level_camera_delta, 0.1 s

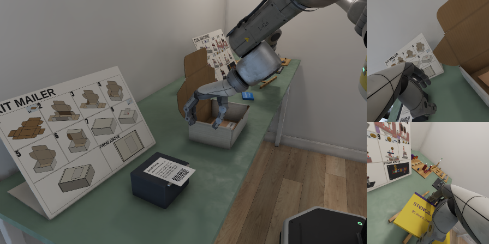R 441 396 1463, 0 100 2, 31 -2 95, 96, tips 9 -6 133, 25 107 137, 6 105 135, -11 106 131. L 61 348 704, -14 99 5, 94 15 -29, 48, tips 13 -18 134, 25 -83 135, 7 -83 135, -12 -84 131. Base. Camera 1282, 0 45 89, 100 0 0

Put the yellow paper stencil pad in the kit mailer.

R472494440499481499485t500523503i500492502m500493500r500496501 L500500500t500499500i500500500m500499500r500500500 B500500500
